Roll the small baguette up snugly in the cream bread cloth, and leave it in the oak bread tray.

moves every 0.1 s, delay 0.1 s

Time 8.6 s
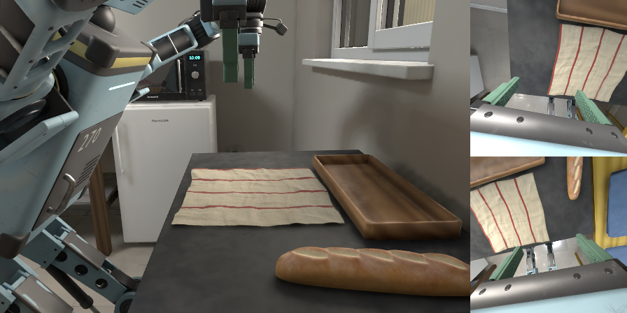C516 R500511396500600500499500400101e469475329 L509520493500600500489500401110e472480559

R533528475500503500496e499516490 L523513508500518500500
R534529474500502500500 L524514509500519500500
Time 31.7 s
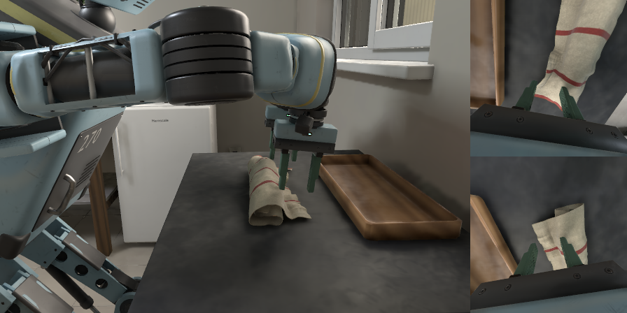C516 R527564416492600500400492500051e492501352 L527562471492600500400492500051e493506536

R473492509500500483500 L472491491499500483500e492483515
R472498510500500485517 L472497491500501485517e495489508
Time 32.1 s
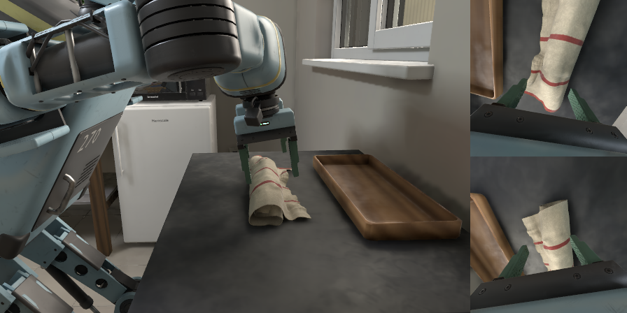C516 R516560420517599500401517500082e488493346 L516559467516599500401516501082e490500542

R493502502500500497500 L493502498
hold
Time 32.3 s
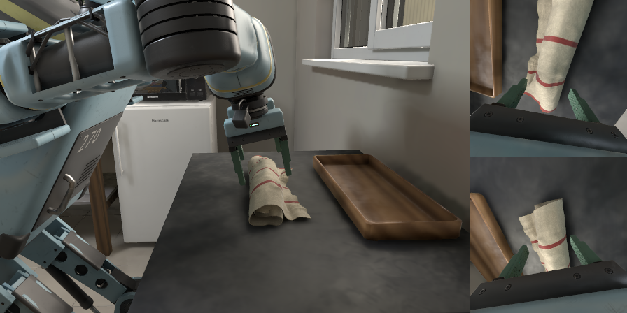C516 R513561421521598500402521500082e488492346 L513559466521598500402521500082e489499542

R500500500 L499500500500500500500
hold
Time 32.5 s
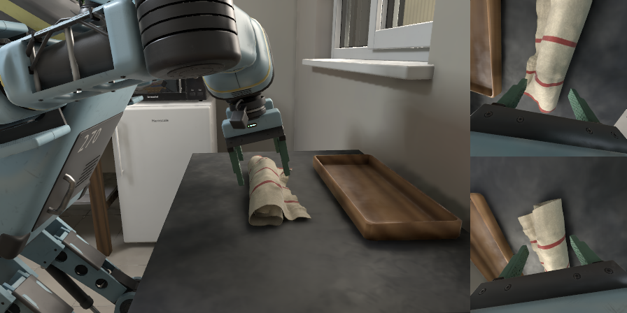C516 R513561421521598500402521500082e488492346 L513560466521598500402521500082e490499542

L500500500
R500501500500500500497 L501501500500500500497
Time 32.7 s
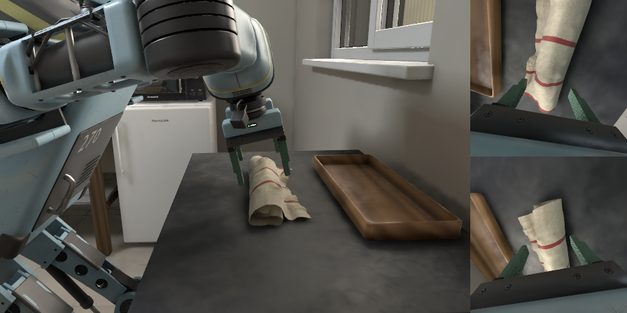C516 R513561421521598500402521500082e488492346 L513559466521598500402521500082e489499542

R499507500500500500496 L500507500
R499515500499500500497 L499515500500500500496
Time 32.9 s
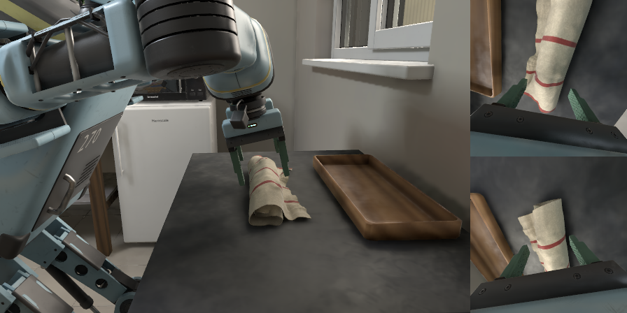C516 R513561421521598500402521500078e488492346 L513560466521598500402521500082e489499542

R501522500 L500522500
R503525500500500500497 L502525500500500500497
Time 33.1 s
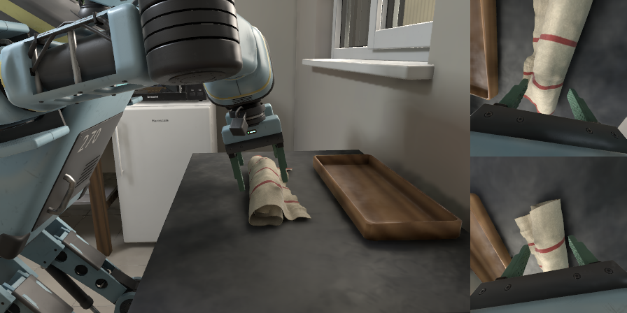C516 R513565421521598500402521500076e489494347 L513564466521598500402521500078e490501542

R503522500 L502522500
R502515500500500500497 L502516500500500500497
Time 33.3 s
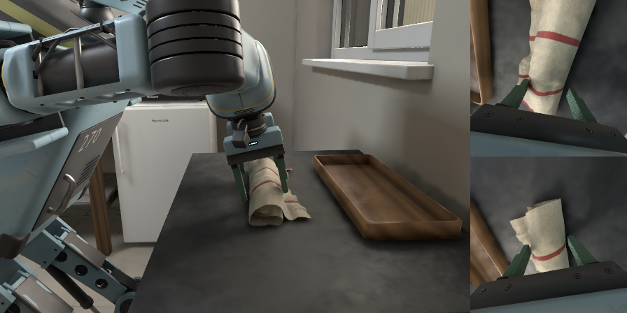C516 R513571421521598500402521500073e490497347 L514570466521598500402521500075e490504541

R501508500 L501508500
R501502500500500500497 L500502500500500500497
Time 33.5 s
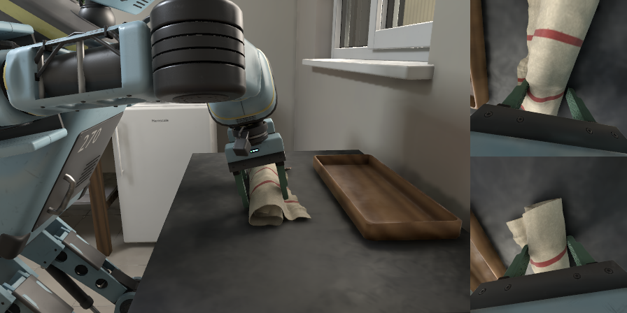C516 R514574421521598499402521500070e490499348 L514572466521598500402521500072e491506541

L500500500
R500500500501500500497 L500500500500500500497
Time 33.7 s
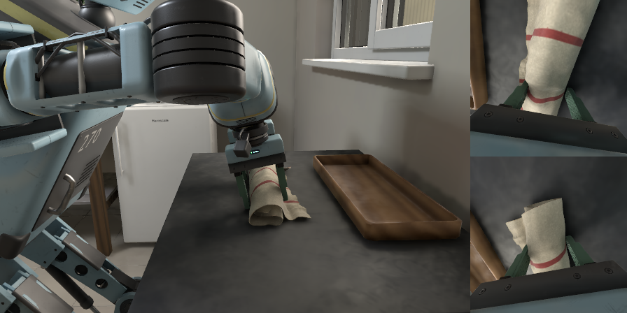C516 R514574421521598500402521500067e490500348 L514572466521598500402521500069e491507541

hold
R500500500500500500497 L500500500500500500497
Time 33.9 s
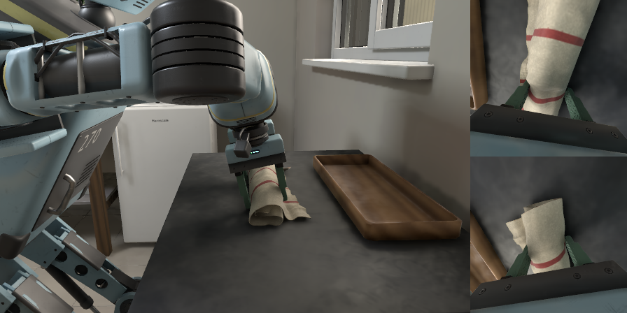C516 R514574421521598500402521500064e490500348 L514573466521598500402521500066e491507541

hold
R500500500500500500497 L500500501500500500497
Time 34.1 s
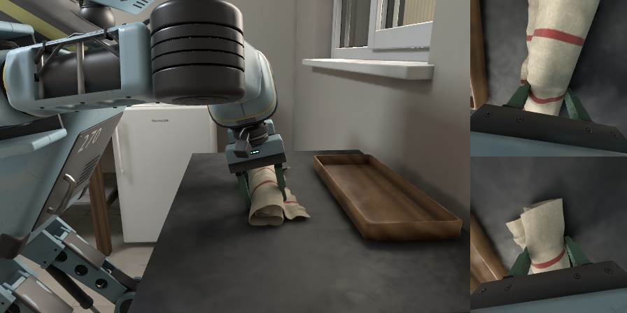C516 R514574421521598500402521500061e490500347 L514573466521598500402521500063e491507541

hold
R500500500500500500497 L500500500500501500497
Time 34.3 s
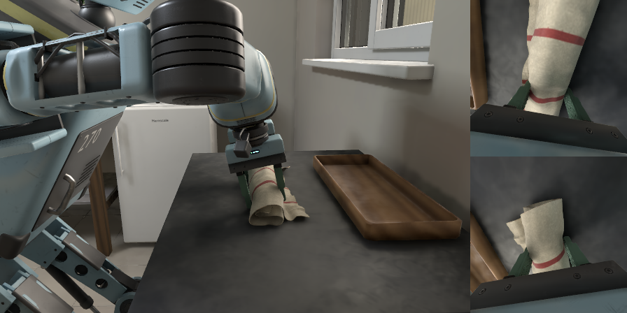C516 R514574421521598500402521500058e490500347 L514572466521598500402521500061e491507541

hold
hold
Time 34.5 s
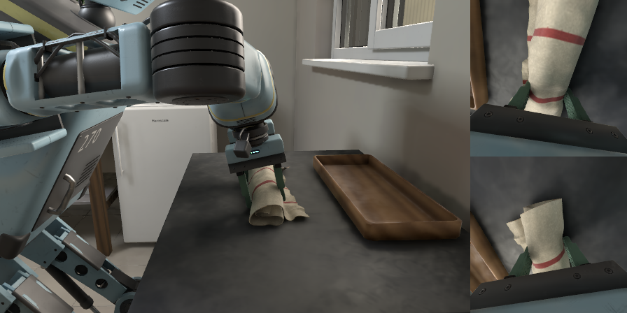C516 R514574421521598500402521500057e490500347 L514572466521598500402521501060e491507541

hold
R503495500 L503495500
R506488500e499491501 L506489500e500498499
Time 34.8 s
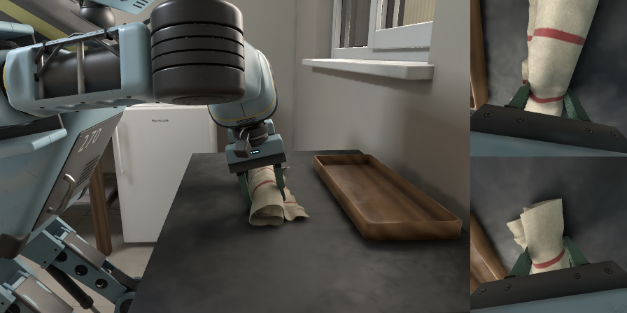C516 R514574421520598500402520500057e490500347 L514572466521598500402521501060e491507541

R512481500e498487501 L512482499e500487497
R518476499 L518477498
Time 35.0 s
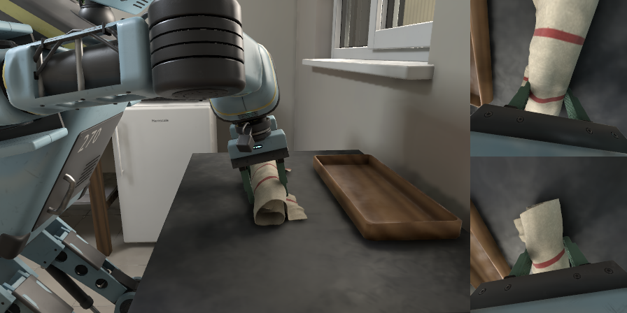C516 R516571421521598500402521500057e490498348 L516569466521598500402521501060e490506541

R527477497 L527477496500499500500
R536482495 L535482494
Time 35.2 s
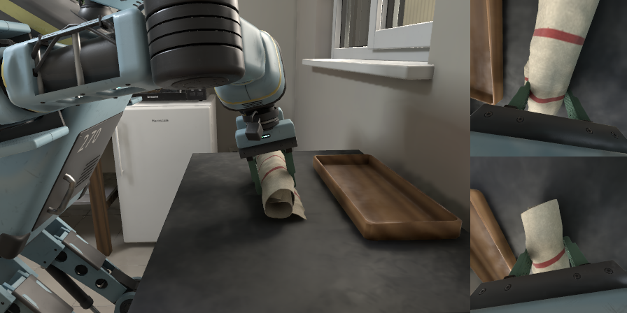C516 R521565421521598500402521500057e489496348 L521564466521598500402521500060e491502540

R543490494500499500500 L543490493
R548497494 L548496492500499499500
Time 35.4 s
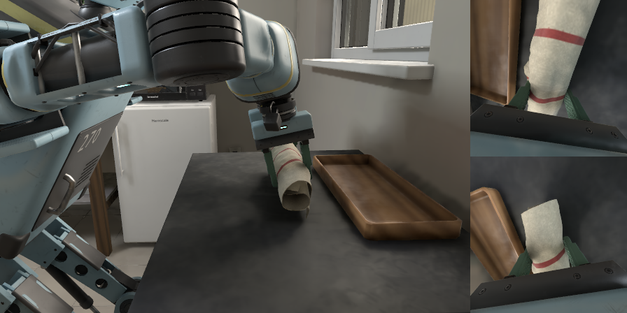C516 R529562419520598500402520500057e490495348 L529560465521598500402521500060e492501538

R548500495 L548500494e508503476
R545501496501499499500e507506516 L545501495e507503476
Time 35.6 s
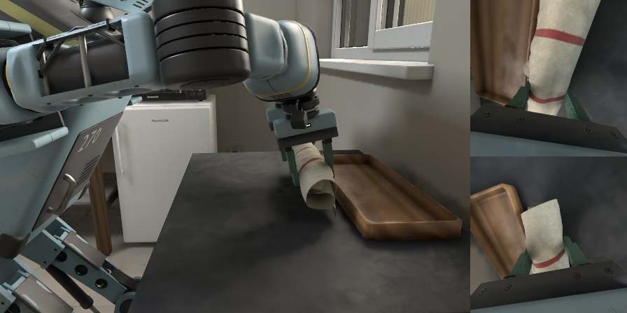C516 R540562418520598500402520499057e491496351 L540560463520598501402520499060e493502533

R542501498e507505519 L542501497e506502476
R539501500 L540501498
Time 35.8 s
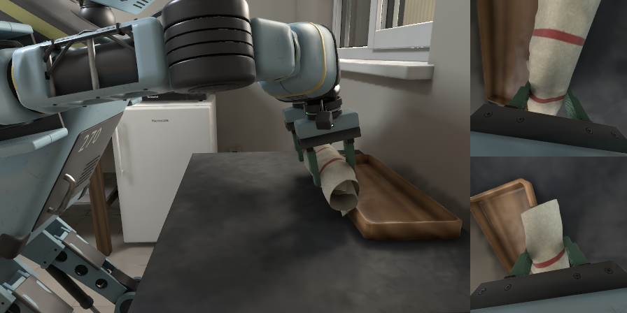C516 R550562417520598500402520499057e492497354 L549560462520598501402520499060e495503528

R535502501 L535502499
R530502501 L530502499
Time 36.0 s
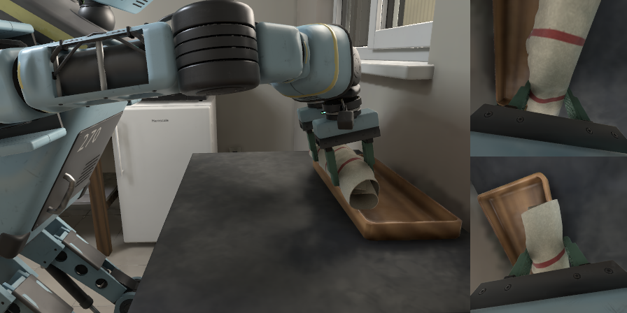C516 R558562417520598500402520499057e494499359 L558561462520598500402520499060e496503522

R522500501 L522500499
R514500501 L513500499
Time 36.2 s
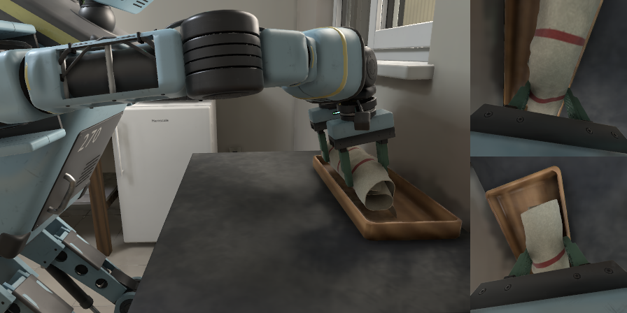C516 R564562417520598500402520499057e495501365 L564561462520598500402520499060e497505517

R507500501 L506500499
R502500501
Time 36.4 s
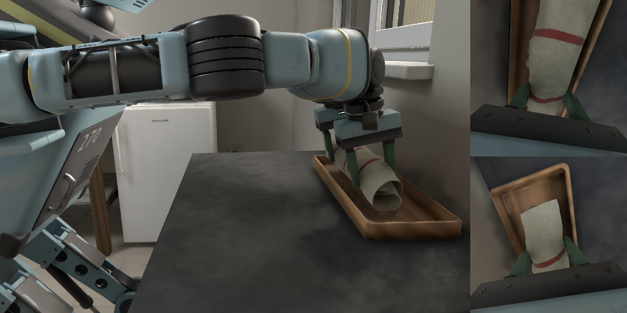C516 R567562417520598500402520498057e496502367 L566561462520598500402520499060e498505514

hold
hold
hold
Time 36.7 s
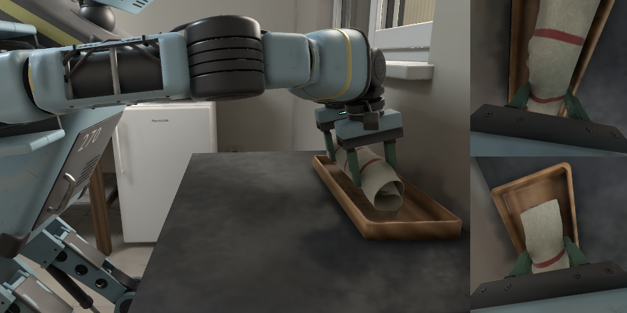C516 R567562417521598500402521498057e496502368 L566561462521598500402521499060e498505514

R500500501 L500501499
R503503501 L503504499
R506508501 L506507499
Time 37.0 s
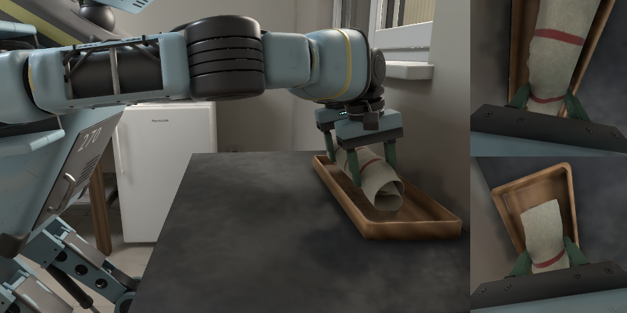C516 R567563417521598500402521498057e496502368 L566561462521598500402521499060e498506514

R510512501 L510511499
R512515501 L512515499
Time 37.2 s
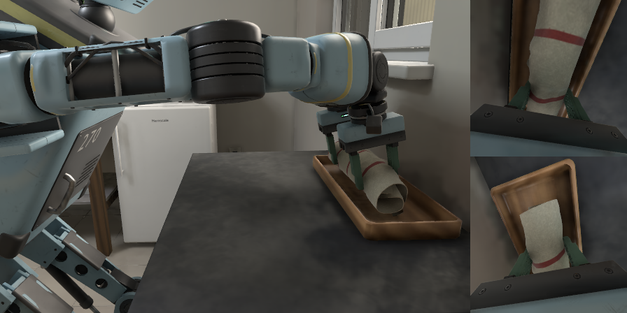C516 R569565417521598500402521498057e497503369 L568563462521598500402521499060e498507512

R512516501 L512516499
R510514501 L510514499
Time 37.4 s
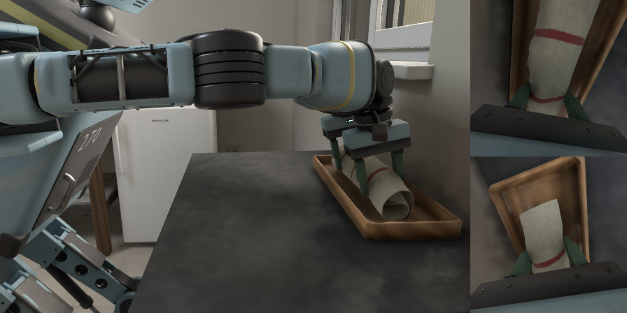C516 R571568417520598500402520498057e497505372 L571567462520598500402520499060e498509509

R507510501 L507510499
R504506501 L504506499
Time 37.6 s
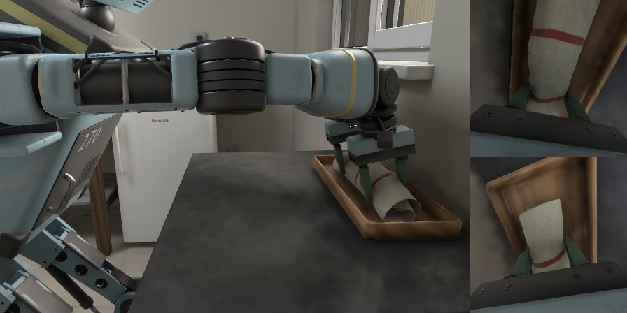C516 R574571417520598500402520498057e497508375 L573570462520598500402520499060e498511506

hold
R500501501500501500500
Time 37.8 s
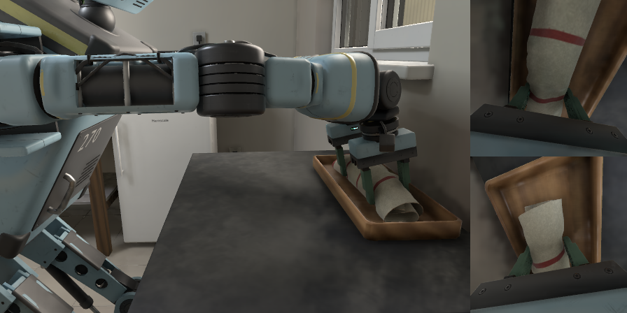C516 R574572417521598500402521498057e498509377 L574571462520598500402520499060e498512505

hold
hold
